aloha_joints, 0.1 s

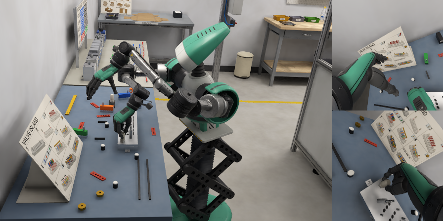R joints 98 23 -86 112 54 -85 79, 474 54 74, 1 1 -100, 98 18 1, 0, tips 4 35 124, 27 56 125, 6 45 69, -10 42 62, -22 41 56. L joints 116 25 -70 84 70 -98 55, 569 54 302, 0 0 -100, -100 0 0, 96, tips 15 12 123, 21 -106 124, 4 -106 125, -13 -107 122, -28 -104 102. Torso joints 214. Base. Camera 925 1389 897, -40 -80 -44, -91 42 7
[2.024, 0.434, -1.227, 1.466, 1.230, -1.717, 0.952, 1.00, 0.015, 0.012, 0.123, 0.021, -0.106, 0.124, 0.004, -0.106, 0.125, -0.013, -0.107, 0.122, -0.028, -0.104, 0.102, 1.712, 0.402, -1.500, 1.953, 0.940, -1.492, 1.373, 0.00, 0.004, 0.035, 0.124, 0.027, 0.056, 0.125, 0.006, 0.045, 0.069, -0.010, 0.042, 0.062, -0.022, 0.041, 0.056, 0.214, 0.000, 0.000, 0.000]

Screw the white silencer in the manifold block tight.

[2.024, 0.434, -1.226, 1.467, 1.230, -1.717, 0.952, 1.00, 0.015, 0.012, 0.123, 0.021, -0.106, 0.124, 0.004, -0.106, 0.125, -0.013, -0.107, 0.122, -0.028, -0.104, 0.102, 1.711, 0.401, -1.501, 1.953, 0.940, -1.492, 1.375, 0.00, 0.018, 0.048, 0.120, 0.020, 0.043, 0.119, 0.006, 0.045, 0.069, -0.010, 0.042, 0.062, -0.022, 0.041, 0.056, 0.214, 0.000, 0.000, 0.000]
